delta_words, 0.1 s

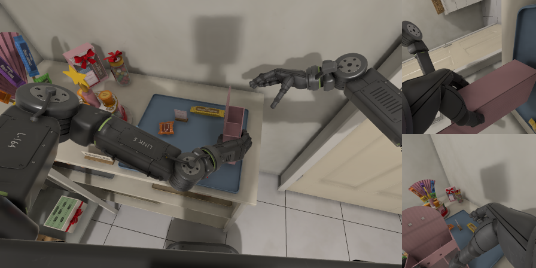R 177 399 406, -74 56 -37, -45 0 89, 81, tips 13 -10 103, 18 89 104, 3 90 105, -11 90 102, -24 88 86. L 93 476 302, 19 38 91, -98 0 20, 43, tips 13 -6 104, 17 -62 105, 3 -62 105, -10 -62 102, -23 -61 92. Base. Head 3 56. Camera 630, 0 83 56, 100 0 0

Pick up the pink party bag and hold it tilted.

R right 0t500500500i500500500r500500500 L left 6 up 16 away 8 cw 10 close 15t500480498i500511498m500505499r499503499l500500500 B500500500
